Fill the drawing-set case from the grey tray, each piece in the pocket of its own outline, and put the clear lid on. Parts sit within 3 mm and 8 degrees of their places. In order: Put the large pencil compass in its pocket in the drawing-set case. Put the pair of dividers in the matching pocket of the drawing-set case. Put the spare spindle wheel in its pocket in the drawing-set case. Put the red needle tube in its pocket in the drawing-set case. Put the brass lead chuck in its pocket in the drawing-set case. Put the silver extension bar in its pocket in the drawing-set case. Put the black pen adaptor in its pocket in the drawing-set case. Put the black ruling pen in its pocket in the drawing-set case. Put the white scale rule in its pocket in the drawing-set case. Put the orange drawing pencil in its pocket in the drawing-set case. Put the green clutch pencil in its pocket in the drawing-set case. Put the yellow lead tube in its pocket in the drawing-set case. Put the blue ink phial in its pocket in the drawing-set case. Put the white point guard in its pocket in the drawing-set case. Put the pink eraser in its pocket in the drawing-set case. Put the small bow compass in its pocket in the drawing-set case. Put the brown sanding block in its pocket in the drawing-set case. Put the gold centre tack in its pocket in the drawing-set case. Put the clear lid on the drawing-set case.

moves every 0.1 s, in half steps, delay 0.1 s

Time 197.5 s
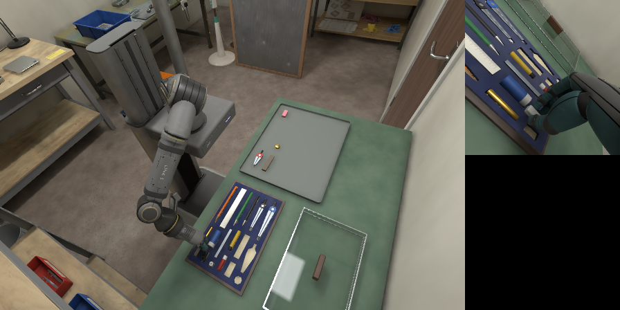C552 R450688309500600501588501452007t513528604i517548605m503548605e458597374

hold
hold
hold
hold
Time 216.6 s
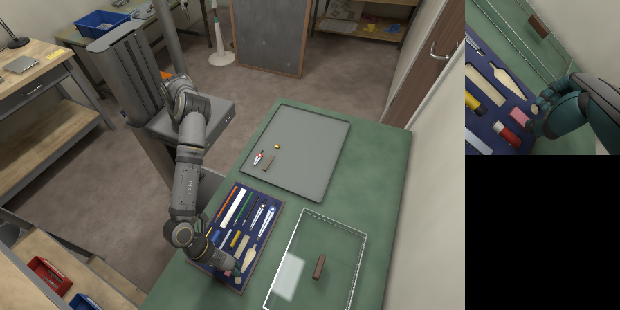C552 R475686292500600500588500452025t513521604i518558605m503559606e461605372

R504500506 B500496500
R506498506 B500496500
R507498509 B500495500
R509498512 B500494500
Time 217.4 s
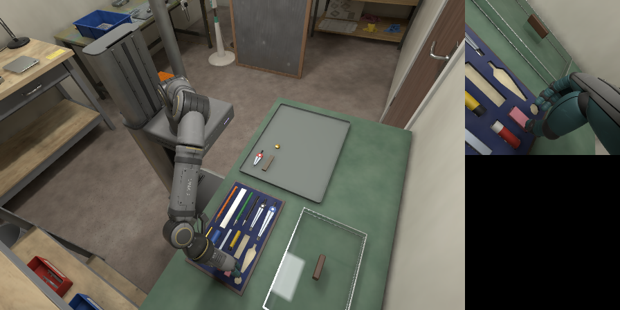C552 R475686292500600500588500452025t513521604i518558605m503559606e460603370

R513500522 B499490500
R515500522 B499488500
R513498522 B500488500
R515498522 B500487500
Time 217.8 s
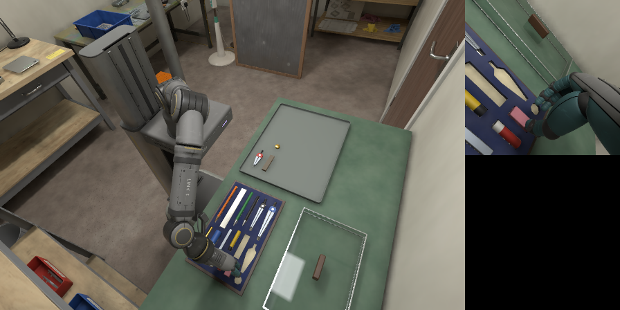C552 R474686292500600500588500452025t513521604i518558605m503559606e460600369

R516500527 B500487500
R516500527 B499486500
R517500529 B500486500
R519500530 B500485500
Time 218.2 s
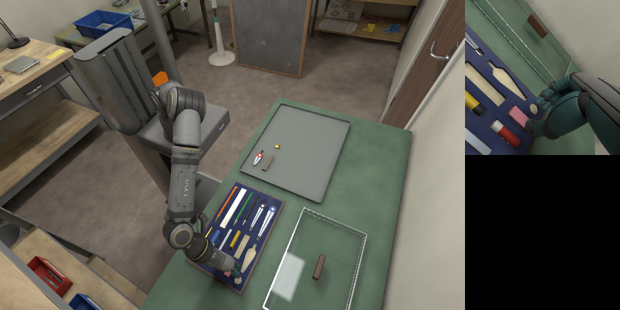C552 R474686291500600500588500452025t513521604i518558605m503559606e459597367

R521498531 B500484500
R521500531 B499484500
R520498533 B499483500
R519500535 B500483500
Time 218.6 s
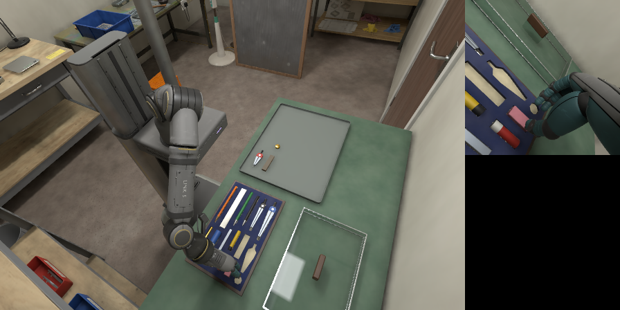C552 R475686291500600500588500452025t513521604i518558605m503559606e457594365

R521498535 B500482500
R521500535 B500482500
R523498536 B499482500
R521500535 B500482500
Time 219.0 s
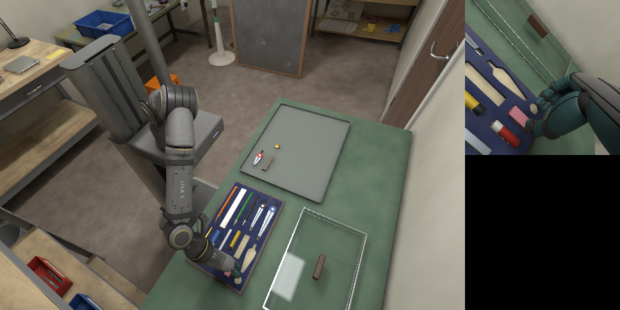C552 R475686291500600500588500452025t513521604i518558605m503559606e455591363

R523500536 B500481500
R523500536 B500481500
R523500536 B499481500
R523500538 B499481500
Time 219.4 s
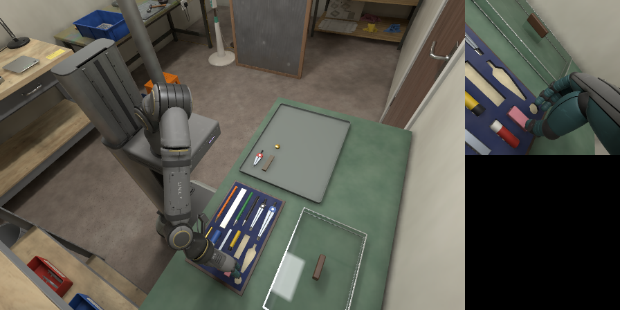C552 R475686291500600500588500452025t513521604i518558605m503559606e452587360

R524500540 B500481500
R524500539 B500481500
R524498539 B500481500
R523498538 B499481500
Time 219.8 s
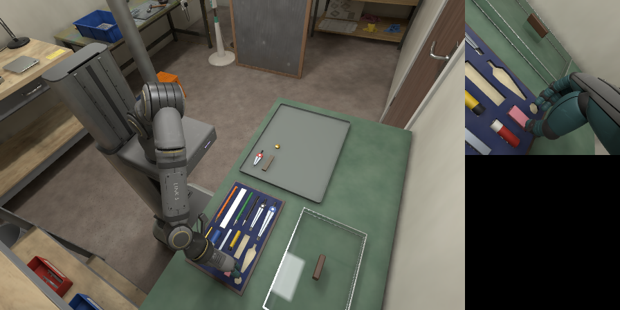C552 R475686291500600500588500452025t513521604i518558605m503559606e449585358

R521500537 B500481500
R523500536 B500481500
R524500534 B500481500
R523500536 B499482500
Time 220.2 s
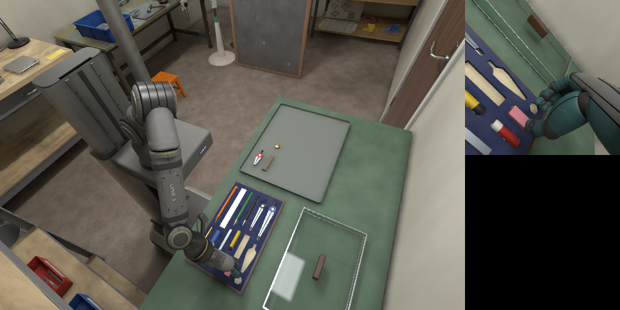C552 R474686291500600500588500452025t513521604i518558605m503559606e445582355

R521500535 B499482500
R521500535 B500483500
R520500533 B500483500
R520500533 B500484500
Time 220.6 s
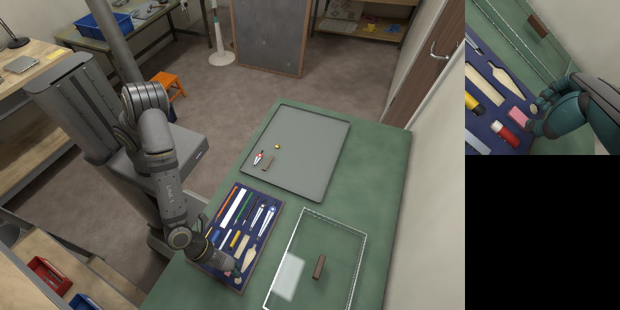C552 R475686291500600500588500452025t513521604i518558605m503559606e442580352

R519498530 B499484501
R517498529 B500485500
R518500528 B500485500
R518500528 B500486500
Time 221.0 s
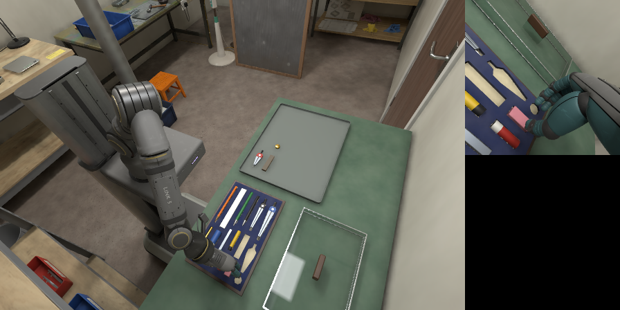C552 R475686291500600500588500452025t513521604i518558605m503559606e438578349

R518500528 B499486500
R514500526e505496517 B499487500
R515500524e505498517 B500488500
R513500522e505498515 B500489500
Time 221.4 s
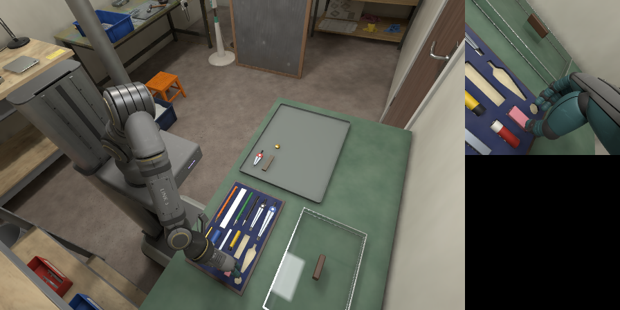C552 R474686291500600500588500452025t513521604i518558605m503559606e435577347

R514500520 B500490500
R510498519 B500490500
R511498517 B500491500
R512500515 B500492500
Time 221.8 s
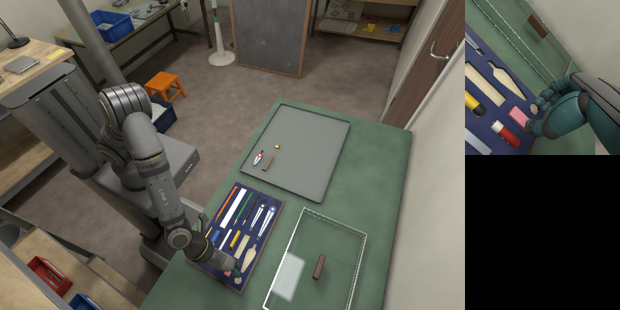C552 R475686292500600500588500452025t513521604i518558605m503559606e434577346

R510500514 B500493500
R508500513 B500494500
R507500511 B500495500
R505500508 B500496500
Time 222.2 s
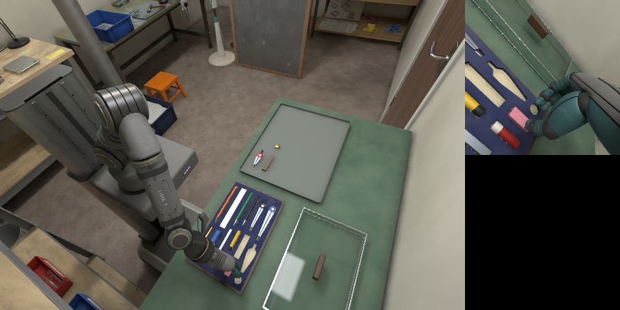C552 R475686291500600500588500452025t513521604i518558605m503559606e433576345

R504500506 B500496500
R503500503
R501500503 B500498500
hold
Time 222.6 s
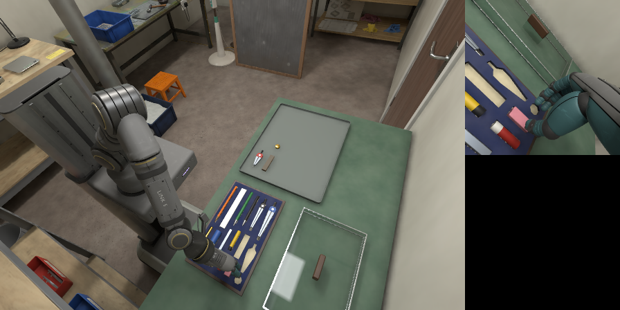C552 R475686291500600500588500452025t513521604i518558605m503559606e432576344

hold
hold
R502500501t500499500i500501500
R507500509t500495500i500505500m500504499
R517498523
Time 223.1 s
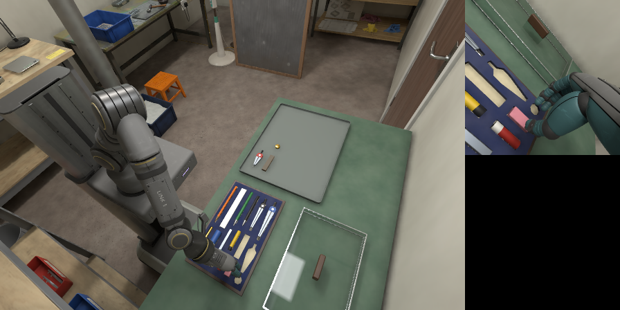C552 R475686292500600500588500452025t513521604i518558605m503559606e432576344

R536498549m500503500
R552498574
R564500593
R566500605
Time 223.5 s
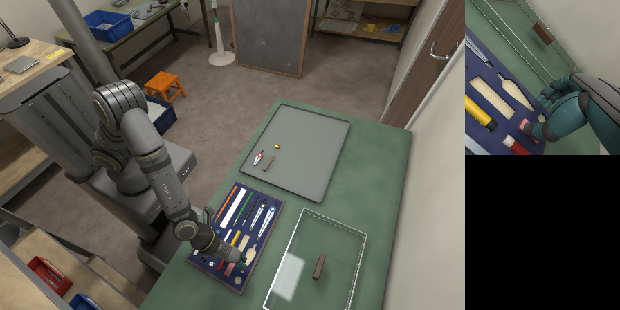C552 R480686298500600500588500452034t513516604i518563605m503563605e432575347

R567500609
R564500610
R560500611
R556500611
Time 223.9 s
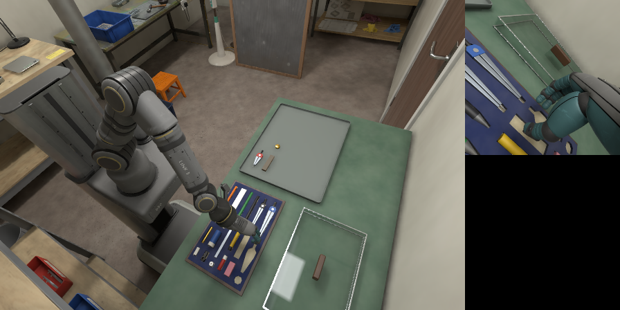C552 R491686317500600500588500452034t513516604i518563605m503563605e435575358

R550500614500502500500
R543500616
R536498619
R531498620
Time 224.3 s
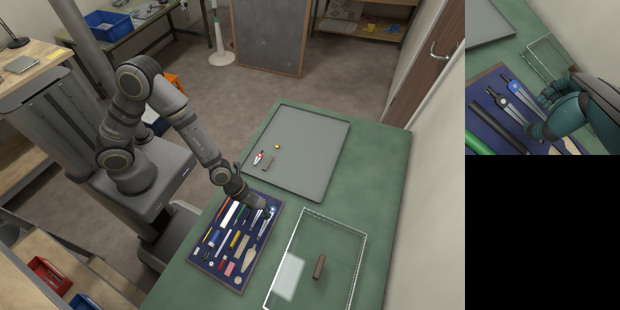C552 R500686336500600500587500452034t513516604i518563605m503563605e436577373

R524498621
R520500622
R513500624
R506500625
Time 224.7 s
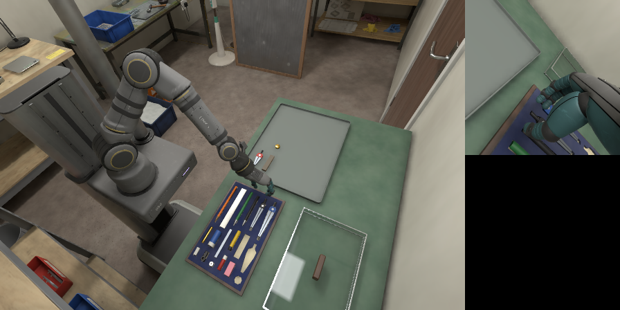C552 R505686357500600500587500451034t513516604i518563605m503563605e433580388

R501498626
R499500627e460524564
R496510622
R495524615
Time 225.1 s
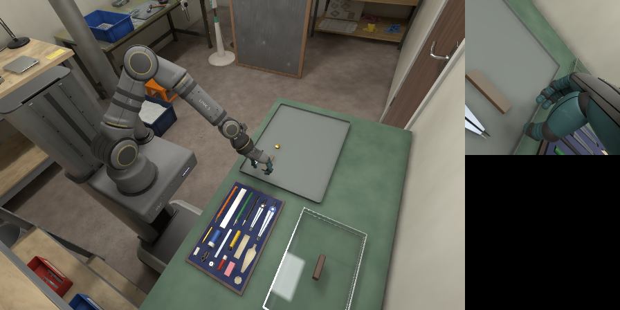C552 R506686376500600500587500451034t513516604i518563605m503563605e427584401

R495534590
R495536562
R497526531
hold
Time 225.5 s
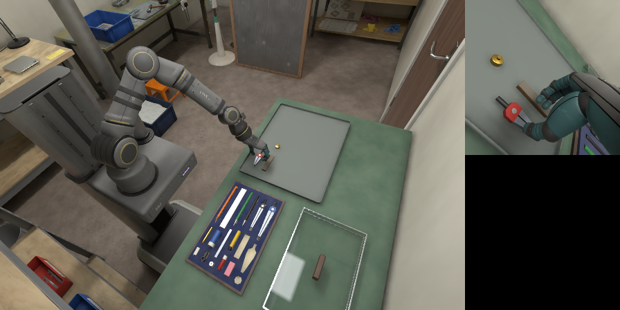C552 R505690396500600499587500451034t513516604i518563605m503563605e423590410

hold
hold
R499500496500502500500
hold
R501502496
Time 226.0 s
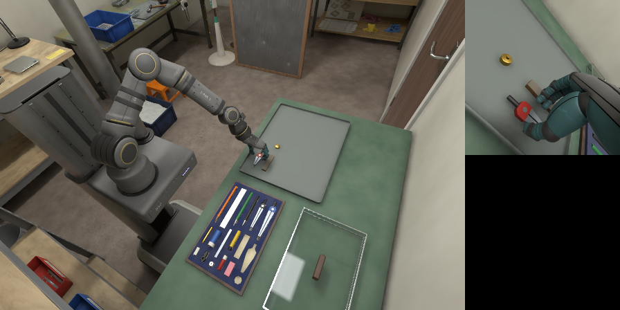C552 R505692397500600500587500451034t513516604i518563605m503563605e423592411

R502506494
R500510494503500499500
R500514494
R499516496
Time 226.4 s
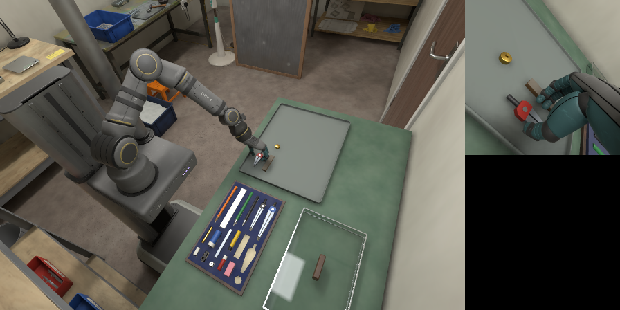C552 R505693397500600500587500451034t513516604i518563605m503563605e424593411

R501514498
R501510498
R501506498
hold
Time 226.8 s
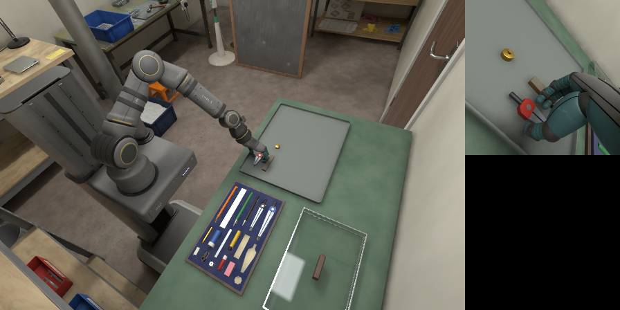C552 R505696397500600500587500451034t513516604i518563605m503563605e424594412

hold
Rt500505500i500496500m500495500
hold
Ri500496500m500495500
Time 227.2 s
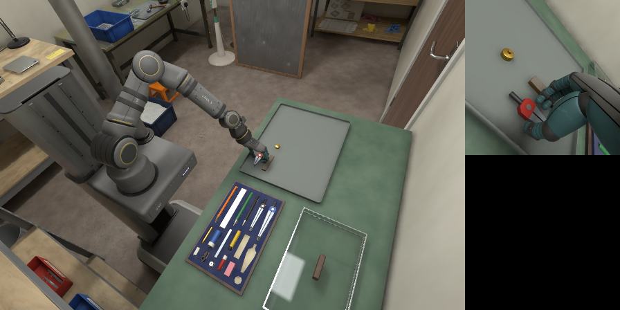C552 R505696397501600500587500451029t513518604i518561605m503560605e424594412

Rt500504500i500496500m500495500
Ri500496500m500495500
Rt500503500i500496500m500495500
Rt500499500i500501500m500495500
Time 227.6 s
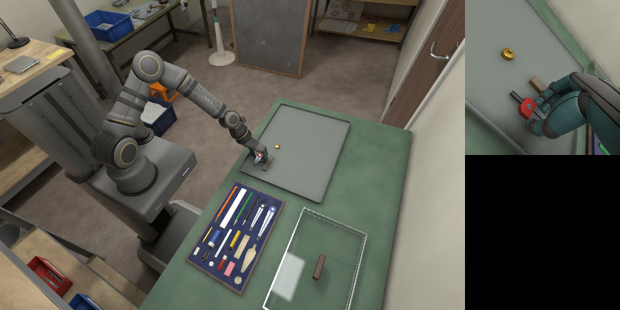C552 R505696397500600500587500451021t513522604i518556605m504554605e424594412

Ri500501500m500497500
Rt500504499i500497499m500500499
Rt500509498i499495499m500500499
hold
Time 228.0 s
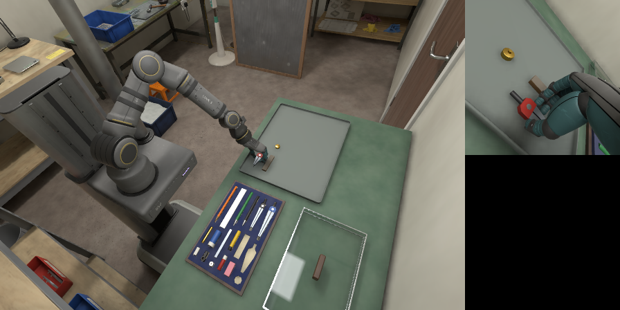C552 R505696397500600501587500451020t513522604i518556605m503552605e425594412

Rt500507499m500498500
Rt501506499i500496499m500498499
hold
hold
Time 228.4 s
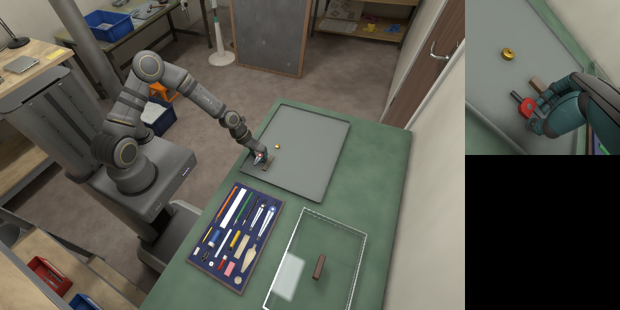C552 R505696397500600501587500451018t513523604i517556605m503552605e425594412

hold
hold
R499500497
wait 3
R499492497499500502500
R499482496
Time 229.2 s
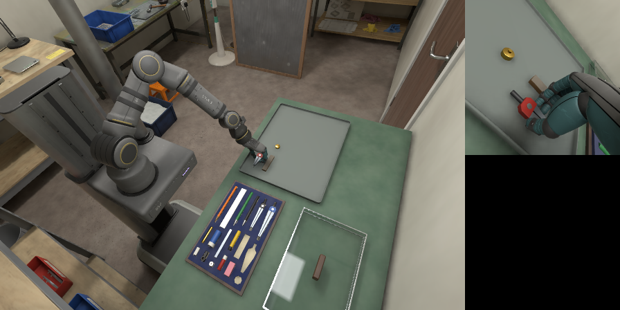C552 R505696397500600501587500451018t513523604i518556605m503552605e425594412

R499468485
R495460466
R491454435
R485454405
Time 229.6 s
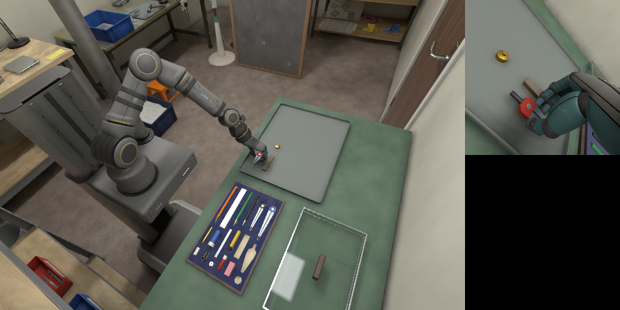C552 R504692395500600500587500451018t513523604i518556605m503552605e424591410

R483466381
R479480369
R479492363
R479496363
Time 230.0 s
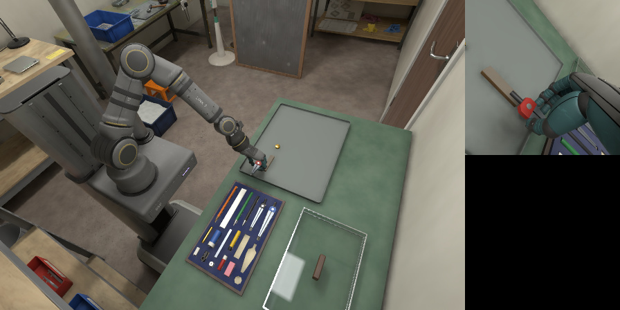C552 R502686377500600500587500451018t513523604i518556605m503552605e425583401

R479498363
R479498363498500499500
R479498363
R479498363
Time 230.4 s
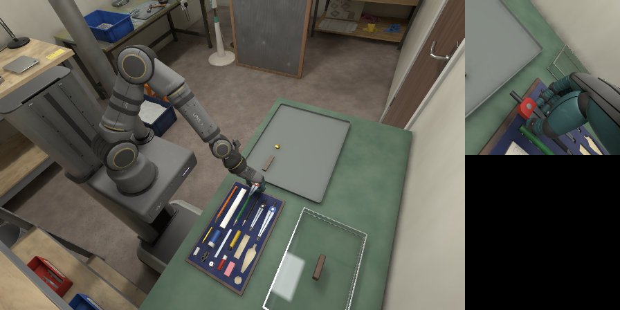C552 R498686354500600500587500451018t513523604i518556605m503552605e431578388

R479498363e524488403
R479498363e519494400
R479500363e513498398
R479500365e508502396
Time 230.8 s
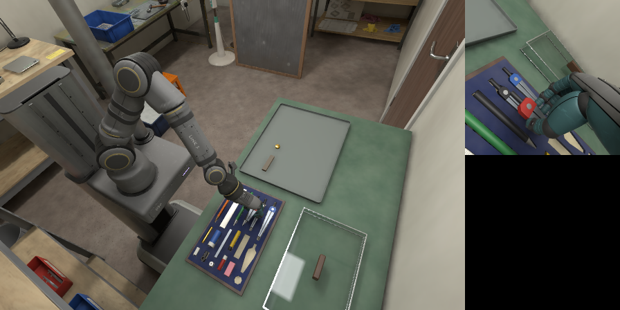C552 R495686331500600499587500451018t513523604i518556605m503552605e435576371

R480508367e510512402
R481518376e514522414
R484530403e524530434
R488534434t499506499m500499500e526532458
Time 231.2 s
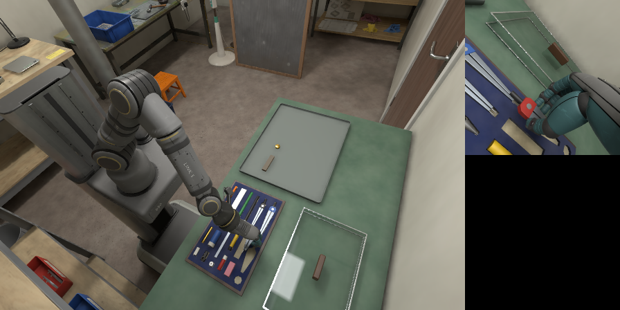C552 R491687309500600499587500451018t513523604i518556605m503552605e437577355

R493524466e520522480
R497512484e511512493
Re504504499
hold
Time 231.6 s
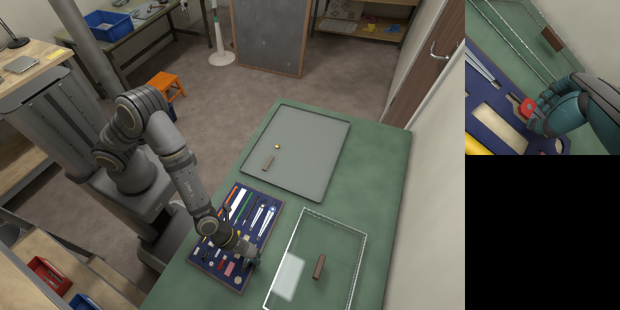C552 R490692300500600500587500451018t512523604i518556605m503553605e441581349

hold
hold
hold
Rt502506498
hold
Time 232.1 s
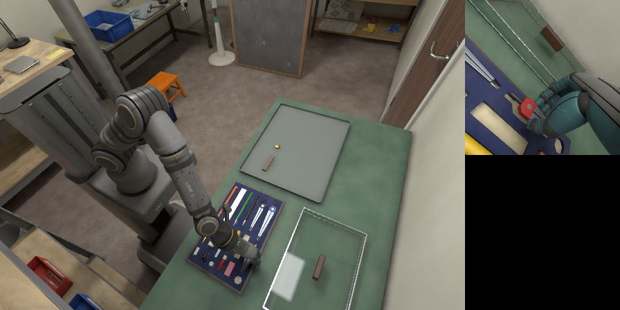C552 R490692300500600499587500451018t512523604i518556605m503553605e441581349

hold
R500502500503504499500
R499504502505508498500
R501508503
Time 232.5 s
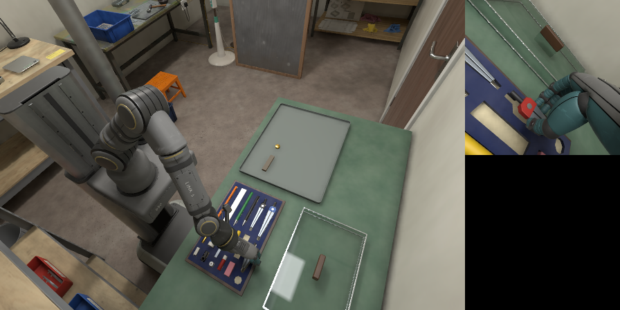C552 R490692300500600500587500450018t513523604i518556605m503553605e441581349

R500508500
hold
R501504498t500504499
Rt500501500i500499500m500499500
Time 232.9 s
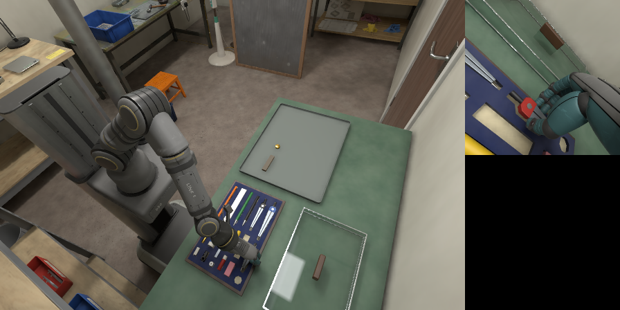C552 R490693300501600502585500448018t513523604i518556605m503553605e442582349

Rt500499500i500501500m500501500
Rt500499500i500502500m500502500
Rt500498500i500502500m500503500
Rt500496500i500504500m500506500
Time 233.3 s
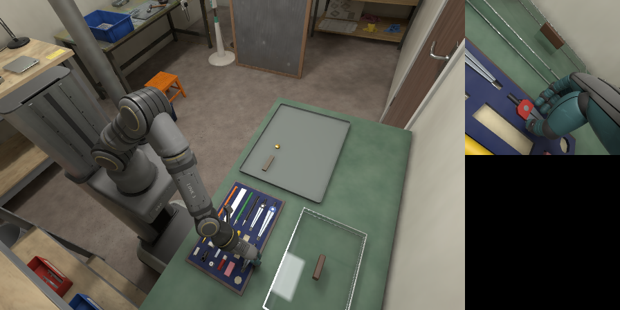C552 R490693300501600502585500448021t513522604i518557605m503554605e442582349

Rt500496500i500504500m500508500
hold
Rt500498500
Ri500501500
